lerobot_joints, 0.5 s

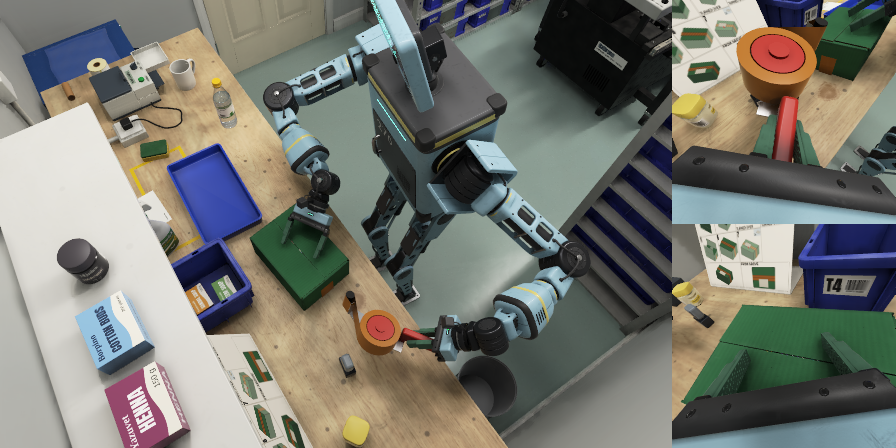R joints 86 11 -101 107 17 -60 81, 455 124 119, 67 53 -53, 62 -78 0, 100. L joints 133 130 -120 114 113 -58 -76, 292 515 140, 69 -46 -55, -68 -68 -28, 22. Torso joints 514. Base. Camera 599 754 1398, -19 -45 -87, -91 42 -2
{"right_j1.pos": 86.5, "right_j2.pos": 11.5, "right_j3.pos": -100.5, "right_j4.pos": 107.2, "right_j5.pos": 16.9, "right_j6.pos": -59.8, "right_j7.pos": 80.9, "right_grip.pos": 90, "left_j1.pos": 132.6, "left_j2.pos": 130.3, "left_j3.pos": -120.4, "left_j4.pos": 114.0, "left_j5.pos": 113.4, "left_j6.pos": -58.3, "left_j7.pos": -75.9, "left_grip.pos": 20, "t1.pos": 513.7, "forward.pos": 0.0, "left.pos": 0.0, "turn_left.pos": 0.0}

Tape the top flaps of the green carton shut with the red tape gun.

{"right_j1.pos": 86.3, "right_j2.pos": 11.1, "right_j3.pos": -101.3, "right_j4.pos": 106.1, "right_j5.pos": 18.5, "right_j6.pos": -59.4, "right_j7.pos": 80.3, "right_grip.pos": 90, "left_j1.pos": 142.6, "left_j2.pos": 127.4, "left_j3.pos": -121.0, "left_j4.pos": 118.9, "left_j5.pos": 115.0, "left_j6.pos": -60.9, "left_j7.pos": -100.6, "left_grip.pos": 0, "t1.pos": 513.0, "forward.pos": 0.2, "left.pos": 0.0, "turn_left.pos": 0.0}
